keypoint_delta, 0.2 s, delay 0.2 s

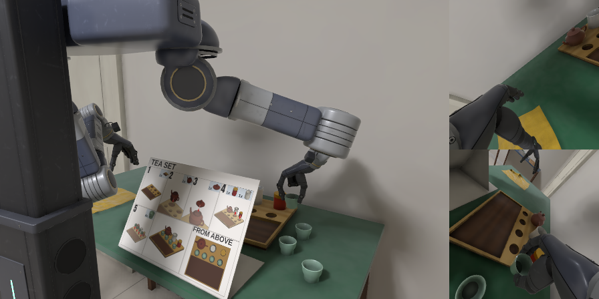R 226 371 912, 0 100 -1, -79 1 61, 38, tips 15 20 124, 24 73 125, 7 75 125, -10 40 60, -21 40 55. L -393 314 1097, 0 100 0, -55 0 -84, 96, tips 15 12 123, 21 -106 124, 4 -106 125, -13 -107 122, -28 -104 102. Base. Camera 470, 0 22 98, 100 0 0

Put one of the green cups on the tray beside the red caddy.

R440510532493500515508500483t501519496i499490498m500489497r500501497l500501498 L500500501500500499500500499 B500500500
